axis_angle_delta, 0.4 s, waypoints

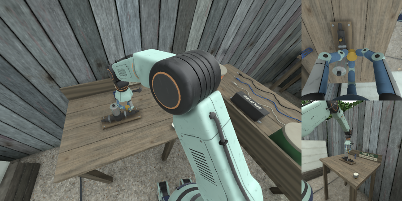R 468 304 175, -1 0 -100, -95 31 1, 21, tips 0 -18 146, 17 10 146, -16 9 146. Base. Camera 50 202 700, 65 -7 -76, -10 -99 0

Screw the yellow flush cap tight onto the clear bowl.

position: 2.4 7.8 4.2; rotation: 0.01 -0.01 1.00 39.8; gripper: 0.6; thumb: 0.0 1.5 -0.7; index: -2.0 -1.0 -1.1; middle: 1.9 -1.0 -1.0
base: 0.0 0.0 0.0
